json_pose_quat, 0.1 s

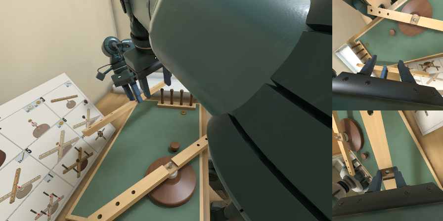R 525 -26 155, -37 17 -92, 84 -37 -40, 32. L 404 105 284, -1 -32 -95, 67 70 -24, 59. Base. Camera 314 478 474, 15 -81 -57, -99 -16 -2
{"right": {"position": [0.525, -0.026, 0.155], "rotation": [0.175, -0.819, -0.536, 0.109], "gripper": 0.032}, "left": {"position": [0.404, 0.105, 0.284], "rotation": [0.054, 0.357, 0.920, -0.152], "gripper": 0.059}, "base": [0.000, 0.000, 0.000]}

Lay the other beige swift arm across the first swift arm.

{"right": {"position": [0.516, -0.026, 0.163], "rotation": [0.230, -0.836, -0.481, 0.127], "gripper": 0.000}, "left": {"position": [0.404, 0.103, 0.285], "rotation": [0.056, 0.302, 0.928, -0.209]}}
